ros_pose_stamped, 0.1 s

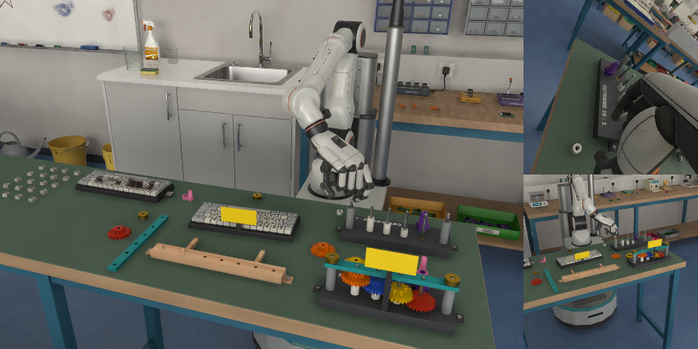R 407 96 922, 3 3 -100, 34 94 4, 36, tips 22 25 170, 22 103 162, 9 62 106, -14 57 94, -30 56 85. Base. Camera 1560 249 1513, -86 -30 -41, -32 95 0
pose: {position: {x: 0.4073, y: 0.0963, z: 0.9221}, orientation: {x: 0.171, y: 0.985, z: 0.019, w: 0.012}}
gripper: {position: 0.0358}
thumb: {thumb_x: 0.0218, thumb_y: 0.0250, thumb_z: 0.1697}
index: {index_x: 0.0222, index_y: 0.1026, index_z: 0.1622}
middle: {middle_x: 0.0088, middle_y: 0.0617, middle_z: 0.1056}
ring: {ring_x: -0.0144, ring_y: 0.0571, ring_z: 0.0938}
little: {little_x: -0.0303, little_y: 0.0559, little_z: 0.0848}
base: {forward: 0.0000, left: 0.0000, turn_left: 0.000}

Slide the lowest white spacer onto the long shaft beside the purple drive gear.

pose: {position: {x: 0.3908, y: 0.0886, z: 0.8977}, orientation: {x: 0.106, y: 0.994, z: 0.015, w: 0.002}}
gripper: {position: 0.0280}
thumb: {thumb_x: 0.0218, thumb_y: 0.0280, thumb_z: 0.1617}
index: {index_x: 0.0242, index_y: 0.0926, index_z: 0.1562}
middle: {middle_x: 0.0086, middle_y: 0.0618, middle_z: 0.1050}
ring: {ring_x: -0.0144, ring_y: 0.0570, ring_z: 0.0938}
little: {little_x: -0.0306, little_y: 0.0560, little_z: 0.0844}
base: {forward: -0.0001, left: -0.0002, turn_left: 0.000}
